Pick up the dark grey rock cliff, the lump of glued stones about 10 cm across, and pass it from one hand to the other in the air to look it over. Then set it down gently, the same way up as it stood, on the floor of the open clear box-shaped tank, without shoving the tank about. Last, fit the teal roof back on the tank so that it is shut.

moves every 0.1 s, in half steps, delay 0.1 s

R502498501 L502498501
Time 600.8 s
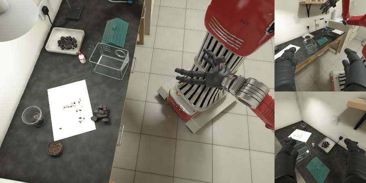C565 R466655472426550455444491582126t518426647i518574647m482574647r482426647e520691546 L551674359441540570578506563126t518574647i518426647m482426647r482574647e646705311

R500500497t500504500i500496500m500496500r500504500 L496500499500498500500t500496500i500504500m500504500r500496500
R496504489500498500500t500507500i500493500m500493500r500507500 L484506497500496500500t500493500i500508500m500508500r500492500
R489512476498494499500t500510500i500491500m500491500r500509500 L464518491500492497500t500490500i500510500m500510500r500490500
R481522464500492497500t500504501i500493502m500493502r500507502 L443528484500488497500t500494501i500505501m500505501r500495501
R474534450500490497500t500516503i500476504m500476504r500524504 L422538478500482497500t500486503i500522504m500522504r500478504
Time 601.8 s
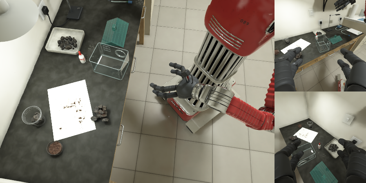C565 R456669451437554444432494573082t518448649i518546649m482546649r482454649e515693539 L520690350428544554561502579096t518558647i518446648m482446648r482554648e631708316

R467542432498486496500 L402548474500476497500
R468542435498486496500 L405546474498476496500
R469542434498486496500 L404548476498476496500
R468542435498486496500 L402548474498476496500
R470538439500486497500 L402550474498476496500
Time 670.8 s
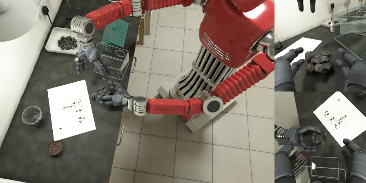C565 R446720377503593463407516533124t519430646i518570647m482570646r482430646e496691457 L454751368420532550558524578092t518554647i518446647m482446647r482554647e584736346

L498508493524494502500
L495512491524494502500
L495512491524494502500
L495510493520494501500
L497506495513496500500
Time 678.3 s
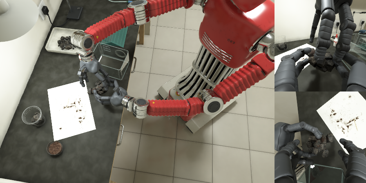C565 R447733368509593463405519525108t519437648i518560649m482560648r482441648e500693446 L452739366416519551553505585067t518551646i518467647m482461649r482539649e583734346

R513524484
R509518489t500499499
R505508494
R503502500
R502498501500498500500
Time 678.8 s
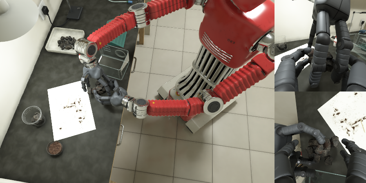C565 R449739365509593463405519525117t519433647i518567647m482566647r482434647e501697445 L452739366416519551553505585067t518551646i518467647m482461649r482539649e583734346

hold
hold
Rt500503500i500499500m500498500r500501500
R500498503t500507500i500496500m500495500r500505500
R497500503t500510500i500493500m500492500r500508500
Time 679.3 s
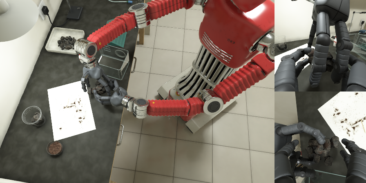C565 R449739365509593464405519524112t519437647i518565647m482564647r482435647e501697444 L452739366416519551553505585067t518551646i518467647m482461649r482539649e583734346

Rt500510500i500491500m500490500r500510500
R500498500t500507500i500490500m500490500r500510500
Rt500505500i500490500m500489500r500511500
Rt500504500i500490500m500489500r500511500
Rt500505500i500489500m500489500r500511500
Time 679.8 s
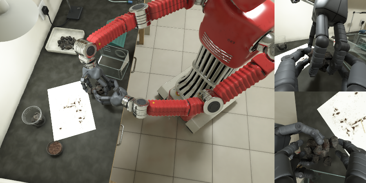C565 R448740365509593464405519525088t519448647i518552647m482548647r482451647e502696443 L452739366416519551553505585067t518551646i518467647m482461649r482539649e583734346

R503496503t500507500i500502500m500489500r500511500
Rt500508500m500488500r500499500
Rt500508500m500488500
Rt500507500m500488500r500498500
Rt500508500i500501500m500489500
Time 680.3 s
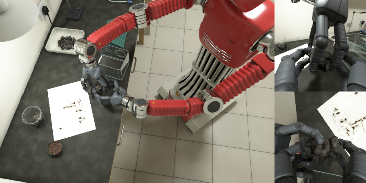C565 R449740365509593464405519525080t519458647i518554647m482533647r482454647e502697444 L452739366416519551553505585067t518551646i518467647m482461649r482539649e583734346

Rt500498500m500488500
Rt500505499i500491500m500492497r500509499
Rt500512498i500481500m500484494r500518498
Rt500519497i500474499m500478492r500525497
Rr500523497
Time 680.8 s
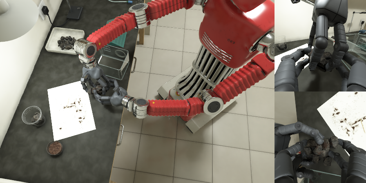C565 R449740365509593464405519525075t519461646i518552647m482528646r482458646e502697444 L452739366416519551553505585067t518551646i518467647m482461649r482539649e583734346

hold
Rm500477492
hold
hold
hold
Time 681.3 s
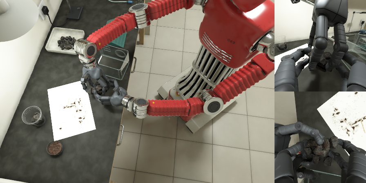C565 R449740365509593464405519525075t519461646i518551647m482528646r482458646e502697444 L452739366416519551553505585067t518551646i518467647m482461649r482539649e583734346

hold
hold
hold
hold
hold
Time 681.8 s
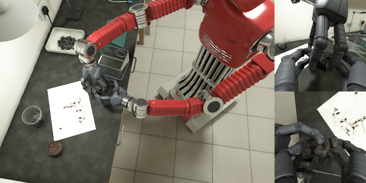C565 R449740365509593464405519525075t519461646i518551647m482528646r482458646e502697444 L452739366416519551553505585067t518551646i518467647m482461649r482539649e583734346

hold
Li500485500m500492500r500508500
Lm500487500r500513500
Lm500484499r500516499
Lm500494499r500506499
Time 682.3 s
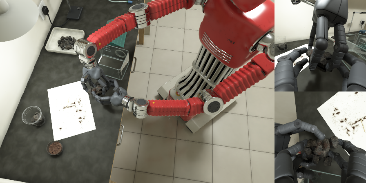C565 R449740365509593464405519525074t519461646i518551647m482528646r482458646e502697444 L452739365416519551553505585081t518551646i518454647m482450649r482550649e583734346

Lm500503498r500497498
Lm500506499
Lm500504499r500496499
Lr500498499
hold
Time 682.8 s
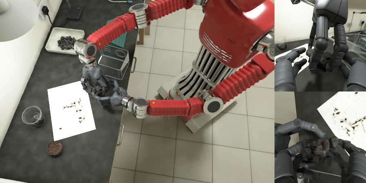C565 R449740365509593464405519525074t519461646i518551647m482528646r482458646e502697444 L452739365416519551553505585082t518551646i518453647m482454647r482547647e583734346

hold
hold
Lt500499500i500497500m500496500r500504500
Lt500502500i500494500m500493500r500507500
Lt500506500i500491500m500490500r500510500
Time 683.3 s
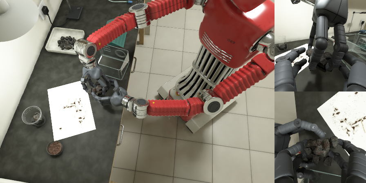C565 R449740365509593464405519525074t519461646i518551647m482528646r482458646e502697444 L452739366416519551553505585083t518551646i518451647m482452647r482548647e583734346

Lt500509500i500490500m500489500r500511500
hold
hold
hold
hold
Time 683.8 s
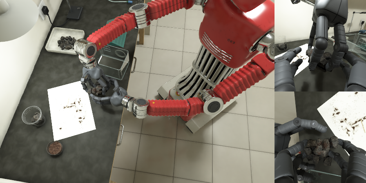C565 R449740365509593464405519525074t519461646i518551647m482528646r482458646e502697444 L452739366416519551553505585103t518560646i518441647m482440647r482560647e583734346

hold
hold
hold
L503496500
L507496498
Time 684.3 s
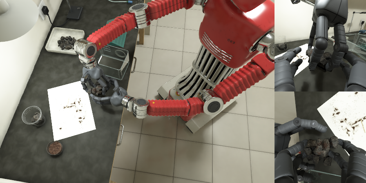C565 R449740365509593464405519525074t519461646i518551647m482528646r482458646e502697444 L452739365416519551553505585103t518560646i518441647m482440647r482560647e583734346

L516494493
L527490486
L542486477
L554484469e547528461
R503486503 L563482464
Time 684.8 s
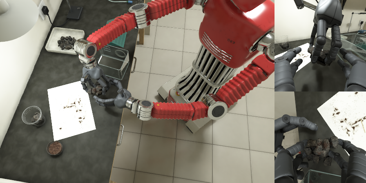C565 R449740365509593464405519525074t519461646i518551647m482528646r482458646e502697444 L460737361416519551553505585103t518560646i518441647m482440647r482560647e591738339

R503476505 L566480463
R504454511500502503500 L567472465500498497500
R505436517 L573466464501492493500
R508420525500502503500 L577452465499486489500
R512416533499502502500 L582444466498482483500
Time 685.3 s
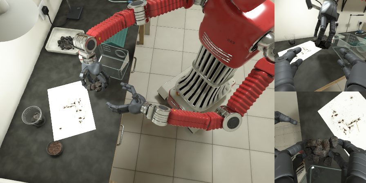C565 R449729368507593464405517526074t519461646i518551647m482528646r482458646e499693448 L478730351414523546548503588103t518560646i518441647m482440647r482560647e607740324

R515422551499504504500t499516497i501476499m501477493r501521497 L583436467498478480500
R518434569499506504500i501476499m501477493r501521497 L582434469499476479500
R524454584499504504500i501476499m501477493r501521497 L573438474500478482500e544464461
R527470594499504504500i501476498m501477492r501521497 L562448478501480483500
R530486596499504504500i501476498m501477492r501521497e482534607 L543464486502486488500
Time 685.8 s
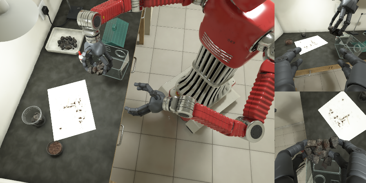C565 R454715383502593463405514529074t519461646i518551647m482528646r482458646e493692465 L496717343412537529531498595103t518560646i518441647m482440647r482560647e619731313

R528496592499504504500i501476498m501477492r501521497 L526478490501492493500
R525504587500504503500i501476499m501477493r501521497 L512488494
R520504573500504503500i501476499m501477493r501521497
R517504552
R512500530
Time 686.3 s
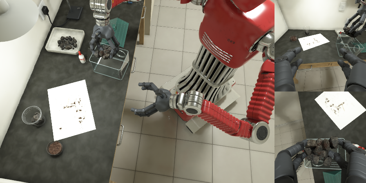C565 R460716405496592462406510533074t519461646i518551647m482528646r482458646e491700493 L500714341412541525526496597103t518560646i518441647m482440647r482560647e622728310

R506498515
hold
Ri501476499m501477493r501521497
Ri501476499m501477493r501521497
R502498501i501476499m501477493r501521497
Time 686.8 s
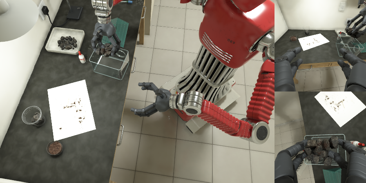C565 R460716407497593462406510533074t519461646i518551647m482528646r482458646e492700495 L500714341412541525526496597103t518560646i518441647m482440647r482560647e622728310

R502506501i501476499m501477493r501521497
R502516501500500497500i501476498m501477492r501521497
R503534500498500496500i501476498m501477492r501521497
R504552501498500496500i501476499m501477493r501521497
R503564503500500497500i501476499m501477493r501521497
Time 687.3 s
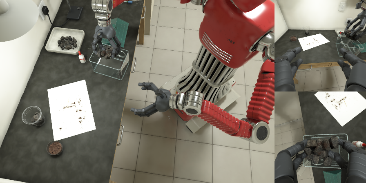C565 R461722407499592462406512533074t519461646i518551647m482528646r482458646e492703496 L500714341412541525526496597103t518560646i518441647m482440647r482560647e622728310

R503570503i501476499m501477493r501521497
R502570501i501476499m501477493r501521497
R502570501i501476498m501477492r501521497
R502562501i501476498m501477492r501521497
R502556501i501476499m501477493r501521497
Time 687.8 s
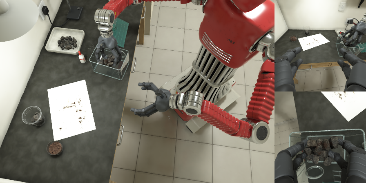C565 R461743407500592462406513533074t519461646i518551647m482528646r482458646e494712500 L500714341412541525526496597103t518560646i518441647m482440647r482560647e622728310

R502544501i501476499m501477493r501521497
R502534501i501476499m501477493r501521497
R502518501i501476498m501477492r501521497
R502510501i501476498m501477492r501521497
Ri501476499m501477493r501521497
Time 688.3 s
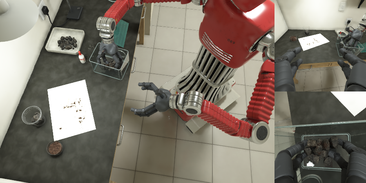C565 R461751407500592462406513533074t519461646i518551647m482528646r482458646e495716502 L500714341412541525526496597103t518560646i518441647m482440647r482560647e622728310

Ri501476499m501477493r501521497
Ri501476499m501477493r501521497
Ri501476498m501477492r501521497
Ri501476498m501477492r501521497
R502498501i501476498m501477492r501521497
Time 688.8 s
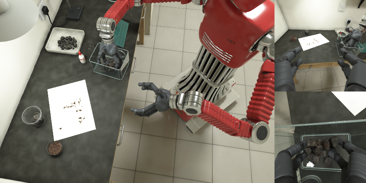C565 R461752407500592462406513533074t519461646i518551647m482528646r482458646e495716502 L500714341412541525526496597103t518560646i518441647m482440647r482560647e622728310

R502502501i501476499m501477493r501521497
R502504501i501476499m501477493r501521497
R502504501i501476499m501477493r501521497
R502504501i501476498m501477492r501521497
R502506501i501476498m501477492r501521497
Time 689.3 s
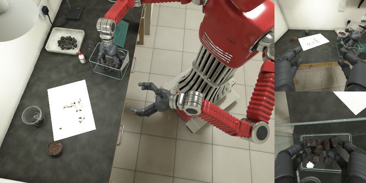C565 R461754407500592462406513533074t519461646i518551647m482528646r482458646e495717502 L500714341412541525526496597103t518560646i518441647m482440647r482560647e622728310

R502504501i501476498m501477492r501521497
R502494501i501476499m501478493r501521497
Ri501477499m501478493r501521497
Ri501476499m501478493r501521497
Ri501476499m501478493r501521497
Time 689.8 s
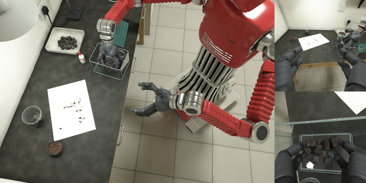C565 R460754407500593462406513533074t519461646i518551647m482528646r482458646e495717502 L500714341412541525526496597103t518560646i518441647m482440647r482560647e622728310

Ri501476499m501478493r501521497
Ri501476499m501478493r501521497
Rt500501500i500495501m501492498r500505500
Rt500485500i500507500m500508501r500490500
R503496503t500484499i500509499m500509501
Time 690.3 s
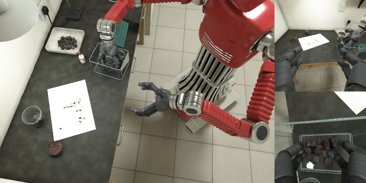C565 R461754407500592462406513533077t519459647i518552647m482528646r482457647e495717502 L500714341412541525526496597103t518560646i518441647m482440647r482560647e622728310

Rt500484498i500510498m500509501r500490499
R502498501t500499500i500505500m500507500r500492500
Rt500506501i500501500m500505499r500496500
Rt500508501i500498500m500502499r500499500
Rt500505500i500498500r500501500
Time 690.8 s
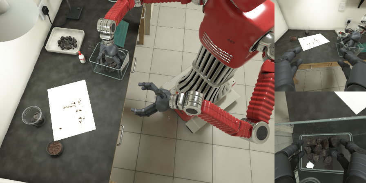C565 R461754407500592462406513533096t519449646i518561646m482539647r482445647e495717502 L500714341412541525526496597103t518560646i518441647m482440647r482560647e622728310

Rr500501500
hold
hold
R502490501
R502480501
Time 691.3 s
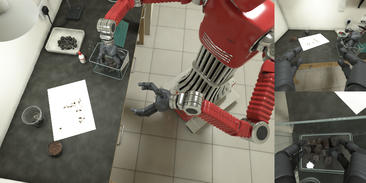C565 R461754407500592462406513533091t519452646i518559646m482539646r482445646e495717502 L500714341412541525526496597103t518560646i518441647m482440647r482560647e622728310

R502460501
R500440500
R500418500
R502404501
R502396501
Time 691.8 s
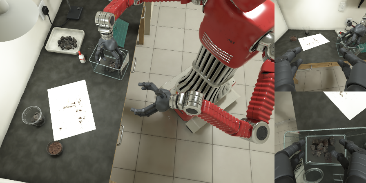C565 R461740407500592462406513532091t519452646i518559646m482539646r482445646e494713500 L500714341412541525526496597103t518560646i518441647m482440647r482560647e622728310

R500402503
R502424501
R502452501
R502478501
hold
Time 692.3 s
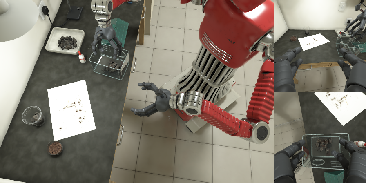C565 R461722407500592462406513533091t519452646i518559646m482539646r482445646e492704496 L500714341412541525526496597103t518560646i518441647m482440647r482560647e622728310

hold
hold
hold
hold
R500498500
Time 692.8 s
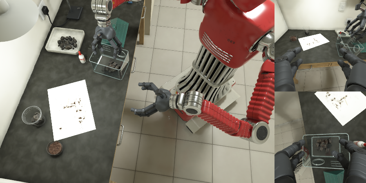C565 R461722407500592462406513533091t519452646i518559646m482539646r482445646e492703496 L500714341412541525526496597103t518560646i518441647m482440647r482560647e622728310

hold
R502498501
hold
hold
R502496507500504500500t500501500i500496500m500497500r500504500
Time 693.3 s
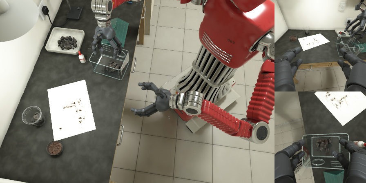C565 R460722407500592462406513533091t519452646i518559646m482539646r482445646e492704496 L500714341412541525526496597103t518560646i518441647m482440647r482560647e622728310

R505496517500510500500t500504500i500492500m500495500r500507500
R506496531502518501500t500508500i500489500m500495500r500510500
R509498543502526501500t500509500i500489500m500495500r500511500
R513498554502532501500i500489500r500511500
R513496560503536503500t500504500i500489500r500512500
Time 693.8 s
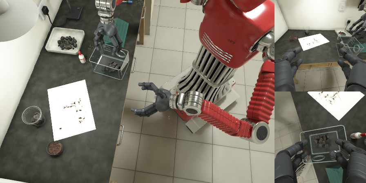C565 R462722415492593464414512549068t519461646i518545646m482533647r482459646e494704505 L500714341412541525526496597103t518560646i518441647m482440647r482560647e622728310

R513496560503538503500t500504500i500489500r500505500
R513496563503538503500t500504500i500494500r500505500
R513498563504538501500t500504500i500495500r500504500
R512496561504538501500t500500501i500499500m500499500r500501500
R512498561504540501500t500504500i500492499m500492499r500507499
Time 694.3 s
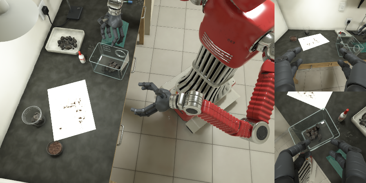C565 R464722431479593471435508576053t519466647i518535646m482532647r482467647e498703519 L500714341412541525526496597103t518560646i518441647m482440647r482560647e622728310

R513500563503538503500t500501500i500499500m500499500r500501500
R513504563503538503500t500502500i500498500m500499500r500502500
R512508561504538501500m500504501r500498501
R512510561504540501500m500503500
R512512561503538503500r500499500
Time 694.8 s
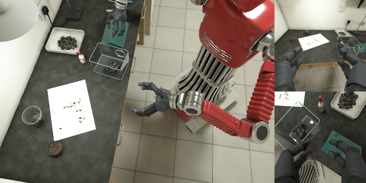C565 R467724446470594482461505592048t519469647i518532646m482531647r482468647e502702528 L500714341412541525526496597103t518560646i518441647m482440647r482560647e622728310

R513512563503538503500t500499500
R513512563504538501500
R510512560504538501500
R510512560503538503500
R511510556503536503500
